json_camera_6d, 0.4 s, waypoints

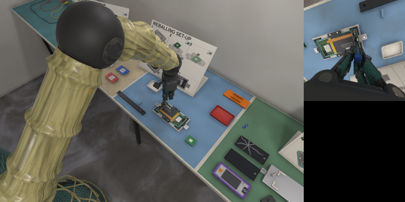R 83 -26 952, 0 59 81, -23 -78 58, 8. Base. Camera 856, -1 -58 -81
{"arm": {"position": [0.083, -0.026, 0.952], "rotation": [-0.973, 0.189, -0.132, -0.231, -0.785, 0.576], "gripper": 0.008}, "base": [0.000, 0.000, 0.000]}

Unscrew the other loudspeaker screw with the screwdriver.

{"arm": {"position": [0.080, -0.030, 0.958], "rotation": [-0.856, 0.420, -0.303, -0.518, -0.689, 0.507], "gripper": 0.006}, "base": [0.000, 0.000, 0.000]}
